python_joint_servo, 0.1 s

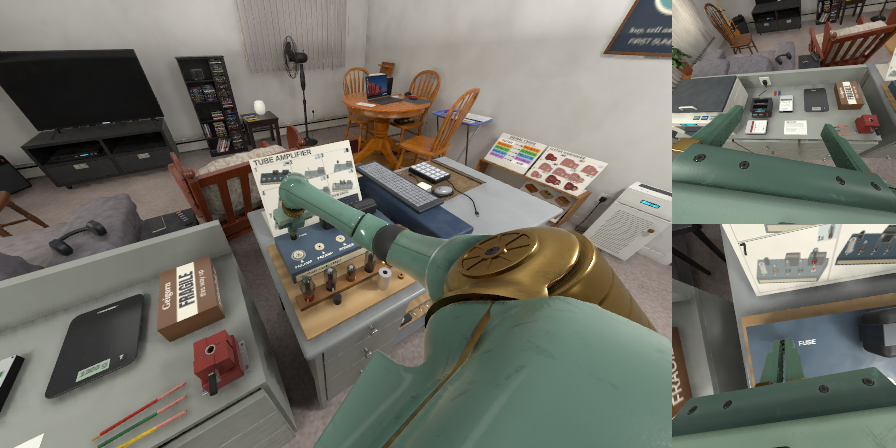R joints 46 35 -23 76 66 -103 58, 605 -406 101, 33 -10 -94, -29 -96 0, 5. L joints 14 83 57 120 -119 115 -42, 373 426 559, 82 -18 -55, -40 -86 -32, 110. Torso joints 320. Base. Head -50 40. Camera 128 -65 606, 49 -59 -64, -77 -64 0
right.servo_j([0.808, 0.619, -0.397, 1.319, 1.151, -1.792, 1.008])
right.gripper.move(0.005)
left.servo_j([0.236, 1.442, 1.002, 2.102, -2.084, 2.009, -0.738])
left.gripper.move(0.110)
torso.move(0.320)
base.move(0.000, 0.000, 0.000)
head.move(-0.873, 0.698)

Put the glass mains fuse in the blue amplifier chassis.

right.servo_j([0.803, 0.618, -0.398, 1.315, 1.143, -1.778, 1.001])
right.gripper.move(0.000)
